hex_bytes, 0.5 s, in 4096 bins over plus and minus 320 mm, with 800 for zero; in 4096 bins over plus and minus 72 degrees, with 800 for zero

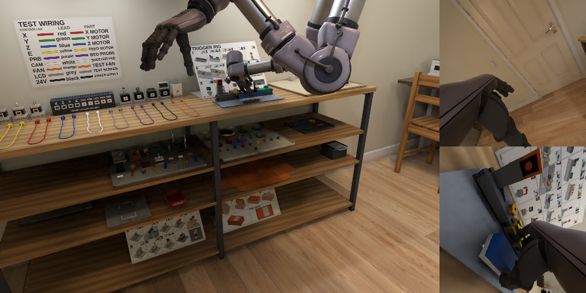R 138 341 1454, 60 80 7, -25 10 96, 35, tips 15 12 124, 24 81 125, 5 43 74, -11 40 66, -27 38 60. L -121 95 695, -16 97 -20, 75 25 61, 96, tips 15 12 123, 26 -105 124, 5 -106 125, -16 -106 122, -40 -102 103. Base. Camera 1236, -2 39 92, 100 5 0

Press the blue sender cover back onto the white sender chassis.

8057FC804800800800BF880083D8007FA7CB801800800800800800800800800800800800800800800800000800800800800800800800800800800800800800800800800800800
